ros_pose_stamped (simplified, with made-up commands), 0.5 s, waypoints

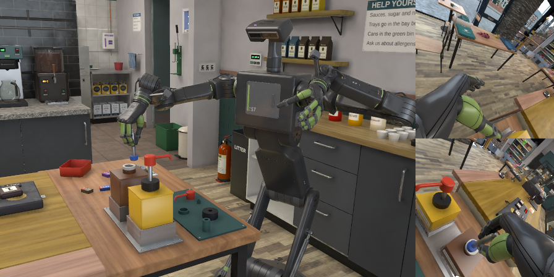R 646 -187 266, 0 0 -100, 100 9 0, 5, tips 15 37 123, 23 58 125, 6 57 124, -10 43 56, -22 42 51. L 458 311 413, 73 -51 -45, -47 -86 21, 96, tips 15 12 123, 21 -106 124, 4 -106 125, -13 -107 122, -28 -104 102. Base. Camera 1509 837 613, -76 -61 -24, -63 78 2
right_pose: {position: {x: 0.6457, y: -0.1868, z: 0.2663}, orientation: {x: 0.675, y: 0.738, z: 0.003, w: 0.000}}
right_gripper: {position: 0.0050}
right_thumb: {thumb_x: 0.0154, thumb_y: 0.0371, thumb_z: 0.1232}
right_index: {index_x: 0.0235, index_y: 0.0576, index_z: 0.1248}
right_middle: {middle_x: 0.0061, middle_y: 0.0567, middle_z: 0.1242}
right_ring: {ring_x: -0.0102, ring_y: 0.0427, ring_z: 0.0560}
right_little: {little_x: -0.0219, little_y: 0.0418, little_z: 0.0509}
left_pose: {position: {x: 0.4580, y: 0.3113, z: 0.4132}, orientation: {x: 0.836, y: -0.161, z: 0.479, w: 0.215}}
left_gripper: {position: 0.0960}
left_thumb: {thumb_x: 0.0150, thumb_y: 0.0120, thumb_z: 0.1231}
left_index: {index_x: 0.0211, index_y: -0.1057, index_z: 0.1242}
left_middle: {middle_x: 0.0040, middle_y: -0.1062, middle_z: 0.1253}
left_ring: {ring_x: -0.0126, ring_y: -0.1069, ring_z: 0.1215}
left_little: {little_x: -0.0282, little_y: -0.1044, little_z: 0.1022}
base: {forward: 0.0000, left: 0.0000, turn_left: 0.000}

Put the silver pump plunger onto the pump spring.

right_pose: {position: {x: 0.6571, y: -0.1994, z: 0.2557}, orientation: {x: 0.677, y: 0.736, z: 0.003, w: 0.003}}
right_gripper: {position: 0.0000}
right_thumb: {thumb_x: 0.0163, thumb_y: 0.0500, thumb_z: 0.1181}
right_index: {index_x: 0.0220, index_y: 0.0499, index_z: 0.1220}
right_middle: {middle_x: 0.0057, middle_y: 0.0512, middle_z: 0.1221}
right_ring: {ring_x: -0.0106, ring_y: 0.0422, ring_z: 0.0565}
right_little: {little_x: -0.0212, little_y: 0.0409, little_z: 0.0516}
left_pose: {position: {x: 0.4575, y: 0.3117, z: 0.4133}, orientation: {x: 0.835, y: -0.161, z: 0.480, w: 0.215}}
base: {forward: 0.0000, left: 0.0002, turn_left: 0.000}
